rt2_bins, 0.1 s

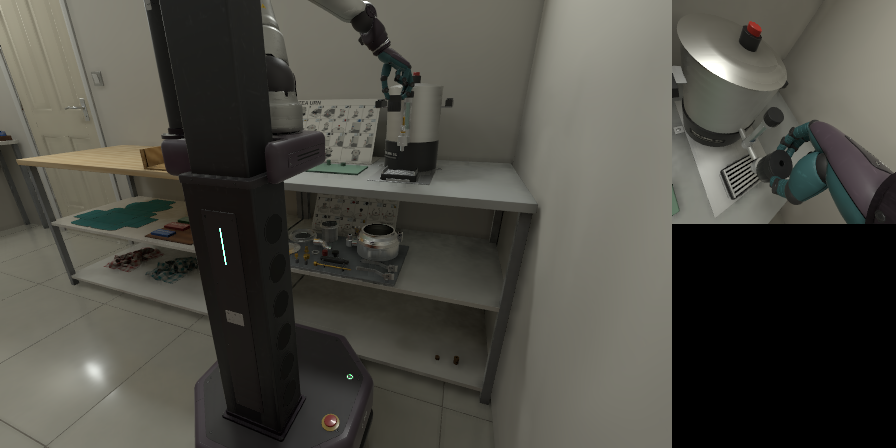R 483 -198 1054, 0 1 -100, 53 -85 -1, 33, tips 15 22 124, 24 71 125, 6 70 125, -10 42 56, -22 41 51. Base. Camera -598 -419 1044, 86 35 -37, 37 -93 -2

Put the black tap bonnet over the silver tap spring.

0 128 126 122 128 128 128 205 129 128 128 128 128 128 128 128 128 128 129 128 127 129 127 128 128 128
